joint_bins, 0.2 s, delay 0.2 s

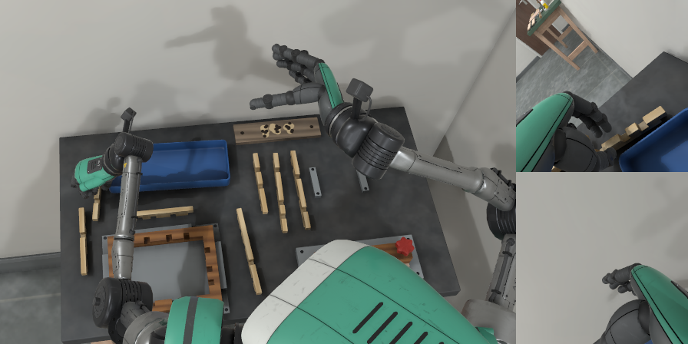R joints 103 24 -58 113 -127 72 -43, 437 125 608, 23 94 -25, 97 -25 -7, 96, tips 15 -12 123, 21 106 124, 4 106 125, -13 107 122, -28 104 102. L joints 32 28 -7 73 -9 -101 87, 509 488 47, 0 0 -100, 10 -99 0, 20, tips 15 -30 125, 24 -65 125, 6 -66 125, -10 -40 66, -22 -39 59. Torso joints 301. Base. Camera -225 154 1459, 50 -2 -87, 7 -100 6

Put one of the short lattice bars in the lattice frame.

128 128 128 128 128 128 128 255 128 128 128 128 128 128 128 128 128 128 128 128 128 128 128 128 127 128 125 127 130 129 17 128 125 128 128 131 128 128 130 128 128 128 128 128 128 128 128 128 128 128
